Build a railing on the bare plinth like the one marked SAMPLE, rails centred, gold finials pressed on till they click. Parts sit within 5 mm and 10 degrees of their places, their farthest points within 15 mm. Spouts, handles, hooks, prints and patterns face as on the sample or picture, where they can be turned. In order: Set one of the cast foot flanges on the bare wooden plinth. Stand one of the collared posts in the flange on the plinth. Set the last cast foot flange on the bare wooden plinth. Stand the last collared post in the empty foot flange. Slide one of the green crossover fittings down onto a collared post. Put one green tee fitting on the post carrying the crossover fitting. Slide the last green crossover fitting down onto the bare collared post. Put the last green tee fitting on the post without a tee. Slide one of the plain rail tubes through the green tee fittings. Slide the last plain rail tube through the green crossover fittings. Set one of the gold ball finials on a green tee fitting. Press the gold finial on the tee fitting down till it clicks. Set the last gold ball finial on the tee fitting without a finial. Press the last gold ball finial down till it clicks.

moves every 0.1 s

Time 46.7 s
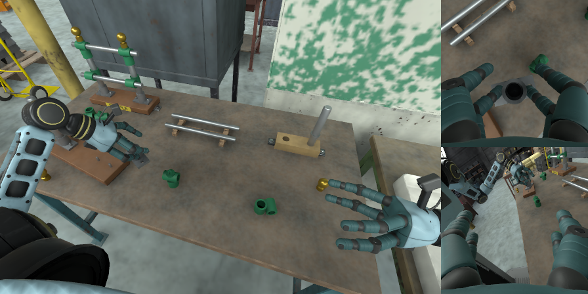C549 R557592294405515527531544584112t519434631i519566631m481566631r481434631e594612209 L439614353554578531550500413056t519536631i519463631m481477630r481523631e401601266

L436514512500485501500
L437516513500484501500
L438518513500484501500
L441521514500484501500
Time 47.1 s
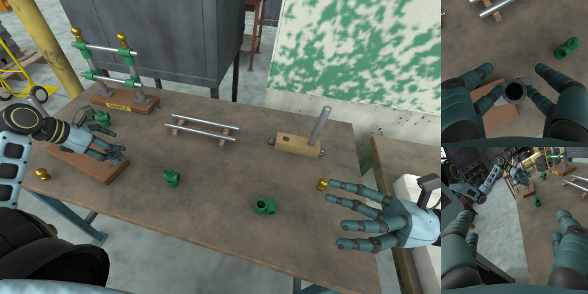C549 R558592294405515527531544584112t519434631i519566631m481566631r481434631e594612209 L418619358548578540564499423056t519536631i519463631m481477630r481523631e401601264

L447522514500484501500
L459520512500487501500
L472516508500491501500
L485510504500495502500
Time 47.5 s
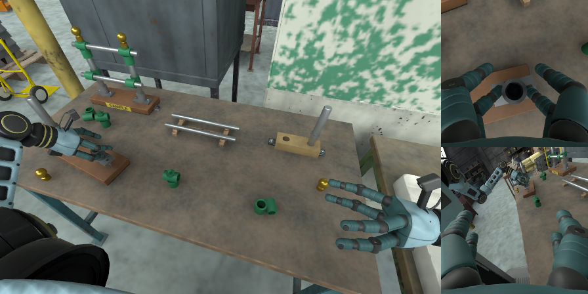C549 R558592294405515527531544584112t519434631i519566631m481566631r481434631e594612209 L405626362543578546574499433056t519536631i519463631m481477630r481523631e401601265

L494505501
hold
hold
hold
hold
